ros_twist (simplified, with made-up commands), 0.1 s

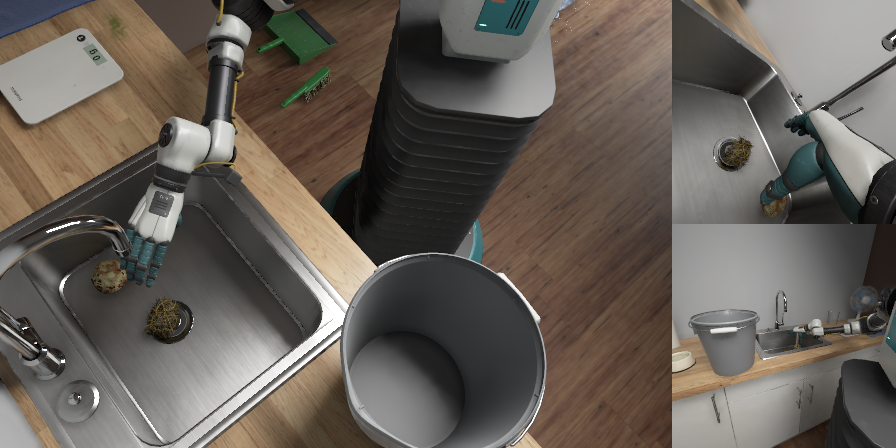R 467 -570 901, 33 -21 -92, 93 -7 35, 96, tips 15 -12 123, 21 106 124, 4 106 125, -13 107 122, -28 104 102. Camera 900 -303 1956, -46 5 -89, -8 99 9

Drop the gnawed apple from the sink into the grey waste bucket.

twist: {linear: {x: 0.005, y: 0.011, z: -0.006}, angular: {x: 0.00, y: 0.00, z: 0.00}}
gripper: {position: 0.096}
thumb: {thumb_x: 0.000, thumb_y: 0.000, thumb_z: 0.000}
index: {index_x: 0.000, index_y: 0.000, index_z: 0.000}
middle: {middle_x: 0.000, middle_y: 0.000, middle_z: 0.000}
ring: {ring_x: 0.000, ring_y: 0.000, ring_z: 0.000}
little: {little_x: 0.000, little_y: 0.000, little_z: 0.000}
